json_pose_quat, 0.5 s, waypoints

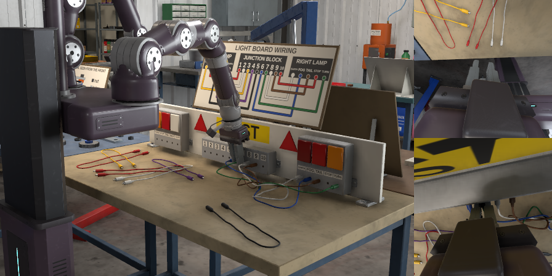R 570 -56 59, 22 0 -97, -1 -100 0, 11. L 299 211 267, -17 4 -98, -25 -97 0, 21. Base. Camera -748 -1298 530, 67 71 -21, 73 -69 0
{"right": {"position": [0.570, -0.056, 0.059], "rotation": [0.001, 0.994, -0.003, 0.113], "gripper": 0.011}, "left": {"position": [0.299, 0.211, 0.267], "rotation": [0.009, -0.988, 0.128, 0.088], "gripper": 0.021}, "base": [0.000, 0.000, 0.000]}

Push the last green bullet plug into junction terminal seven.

{"right": {"position": [0.570, -0.056, 0.060], "rotation": [0.000, 0.993, -0.005, 0.121], "gripper": 0.000}, "left": {"position": [0.304, 0.210, 0.266], "rotation": [0.012, -0.988, 0.127, 0.091]}, "base": [0.001, 0.000, 0.001]}
